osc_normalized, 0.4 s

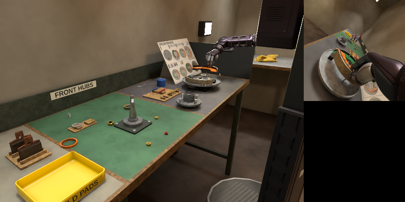R 479 -114 126, -1 32 -95, -10 94 32, 0, tips 14 34 103, 20 46 105, 5 46 105, -9 36 47, -18 35 43. Base. Camera -379 1015 412, 74 -56 -36, -61 -80 0

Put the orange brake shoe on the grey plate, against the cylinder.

[-0.002, -0.002, -0.071, 0.018, 0.005, 0.084, 0.99, 0.000, 0.000, 0.000, 0.000, 0.000, 0.000, 0.000, 0.000, 0.000, 0.000, 0.000, 0.000, 0.000, 0.000, 0.000, 0.000, 0.000, 0.000]
